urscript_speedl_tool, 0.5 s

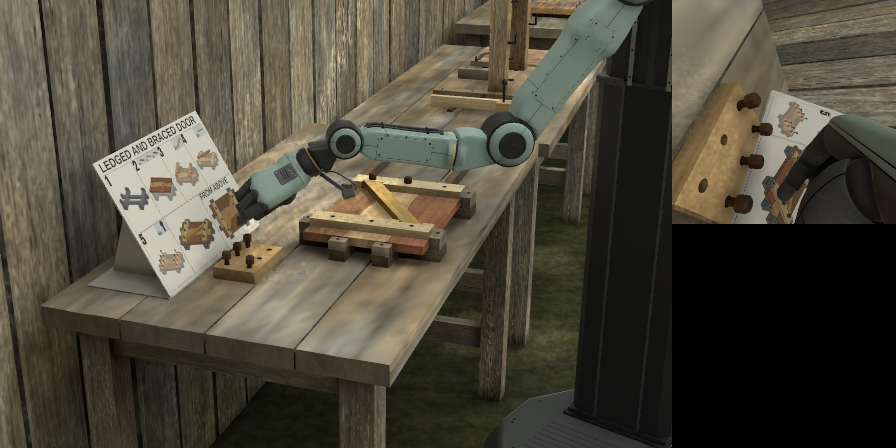R -190 776 2060, -56 69 46, -66 -3 -75, 14, tips 20 33 149, 20 80 150, 8 52 89, -14 48 79. Base. Camera 870, 0 36 93, 100 1 0

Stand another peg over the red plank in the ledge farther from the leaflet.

speedl(in_tool([0.013, 0.012, 0.017, 0.00, -0.01, 0.00]), a=5)
rq_move(224)
set_thumb([0.000, 0.000, 0.000])
set_index([0.000, 0.000, 0.000])
set_middle([0.000, 0.000, 0.000])
set_ring([0.000, 0.000, 0.000])
set_base([0.000, 0.000, 0.000])
